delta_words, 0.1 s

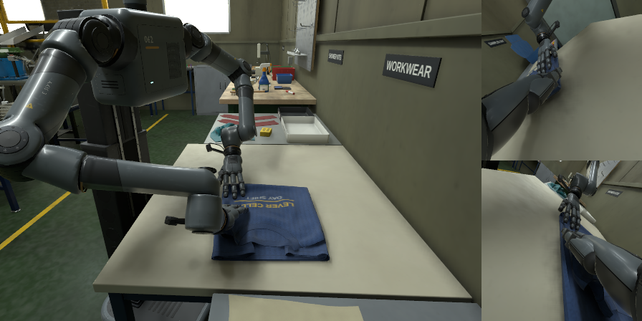R -50 490 618, 6 98 19, 29 -20 93, 29, tips 58 103 74, 33 143 96, 6 153 101, -22 145 97. L -42 491 869, 2 97 -22, -9 22 97, 28, tips 58 -103 74, 33 -142 98, 6 -154 101, -22 -144 96. Base. Camera 1268, 0 39 92, 100 1 0

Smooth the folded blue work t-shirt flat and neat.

R down 3 near 1 tipaway 0 close 1t500500500i500499501m500499501r500499501 L down 1 tipaway 0 open 1t500500500i500498494m500502502r500500500 B500500500
